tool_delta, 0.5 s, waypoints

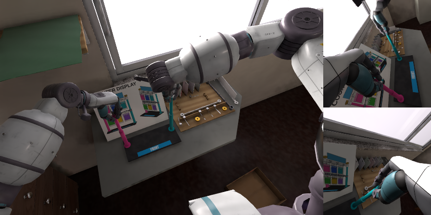R 13 573 537, 1 100 0, 46 0 89, 3, tips 22 46 153, 30 71 154, 6 70 155. L -242 573 433, 0 100 0, -61 0 -79, 2, tips 25 -46 153, 31 -67 154, 6 -69 154. Base. Camera 865, -4 77 64, 100 5 0

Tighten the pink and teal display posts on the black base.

R499500500500499483502t500499500i500501500m500501500 L498499500500500483502t500501500i500499500m500499500 B500500500
